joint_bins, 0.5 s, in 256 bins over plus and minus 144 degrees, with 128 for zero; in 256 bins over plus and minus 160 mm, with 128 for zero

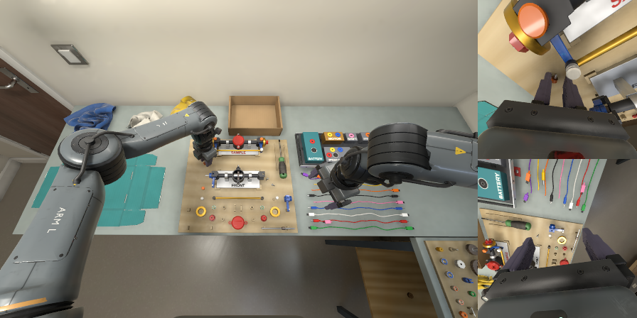R joints 120 54 -125 133 -71 6 55, 354 -262 223, 0 0 -100, -94 -33 0, 94. L joints 81 13 -111 62 -74 3 -85, 535 146 39, -10 10 -99, -71 -70 0, 25. Torso joints 680. Base. Head 0 66. Camera 219 0 769, 41 0 -91, 0 -100 0

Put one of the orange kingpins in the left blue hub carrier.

128 128 128 128 128 128 128 255 125 151 134 155 150 114 126 68 128 128 128 128 128 128
